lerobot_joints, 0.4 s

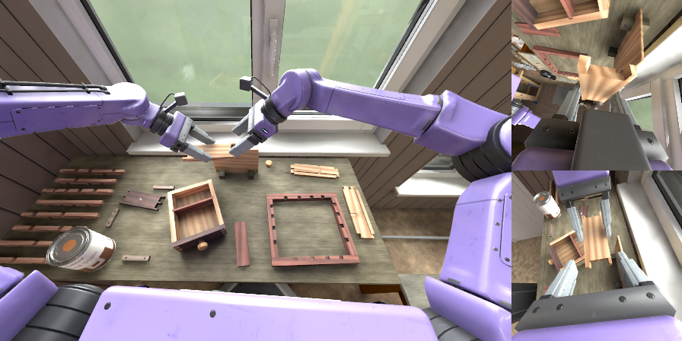R joints 116 28 76 95 124 57 -54, 482 78 251, -3 71 -71, 100 4 0, 75. L joints 158 40 14 109 20 -61 106, 478 168 213, 4 -70 -71, 100 5 0, 56. Torso joints 517. Base. Head 3 53. Camera 125 4 584, 61 3 -79, 6 -100 0
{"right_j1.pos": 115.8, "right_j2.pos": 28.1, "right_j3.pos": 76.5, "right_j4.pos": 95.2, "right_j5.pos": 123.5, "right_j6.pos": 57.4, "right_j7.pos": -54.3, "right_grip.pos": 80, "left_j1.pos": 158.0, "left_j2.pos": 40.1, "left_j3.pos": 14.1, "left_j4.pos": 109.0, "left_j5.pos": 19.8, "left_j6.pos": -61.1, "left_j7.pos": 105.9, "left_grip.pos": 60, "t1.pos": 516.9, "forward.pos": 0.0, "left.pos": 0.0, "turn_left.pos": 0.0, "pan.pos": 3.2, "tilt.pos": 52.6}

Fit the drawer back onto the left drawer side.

{"right_j1.pos": 113.4, "right_j2.pos": 24.4, "right_j3.pos": 76.0, "right_j4.pos": 93.9, "right_j5.pos": 122.9, "right_j6.pos": 54.0, "right_j7.pos": -52.9, "right_grip.pos": 80, "left_j1.pos": 158.0, "left_j2.pos": 40.1, "left_j3.pos": 14.1, "left_j4.pos": 109.0, "left_j5.pos": 19.8, "left_j6.pos": -61.1, "left_j7.pos": 105.9, "left_grip.pos": 49, "t1.pos": 516.9, "forward.pos": 0.0, "left.pos": 0.0, "turn_left.pos": 0.0, "pan.pos": 3.2, "tilt.pos": 52.6}
